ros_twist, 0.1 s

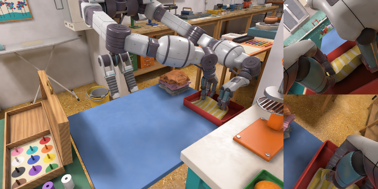R 778 135 40, 7 -30 -95, -2 95 -30, 0, tips 21 49 152, 30 69 154, 6 69 154. L 896 140 39, 8 -31 -95, -2 95 -32, 0, tips 21 -52 151, 29 -71 154, 5 -70 153. Base. Camera 1302 -621 585, -73 46 -51, 55 83 -5

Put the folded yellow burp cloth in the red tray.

right_twist: {linear: {x: 0.002, y: 0.013, z: -0.005}, angular: {x: 0.00, y: 0.00, z: 0.00}}
right_gripper: {position: 0.002}
right_thumb: {thumb_x: -0.013, thumb_y: -0.103, thumb_z: 0.022}
right_index: {index_x: 0.003, index_y: 0.070, index_z: 0.021}
right_middle: {middle_x: 0.002, middle_y: 0.048, middle_z: 0.012}
left_twist: {linear: {x: -0.001, y: 0.010, z: -0.010}, angular: {x: 0.00, y: 0.00, z: 0.00}}
left_gripper: {position: 0.002}
left_thumb: {thumb_x: -0.012, thumb_y: 0.103, thumb_z: 0.032}
left_index: {index_x: 0.004, index_y: -0.072, index_z: 0.021}
left_middle: {middle_x: -0.003, middle_y: -0.041, middle_z: 0.003}
cmd_vel: {linear: {x: 0.000, y: 0.000}, angular: {z: 0.00}}
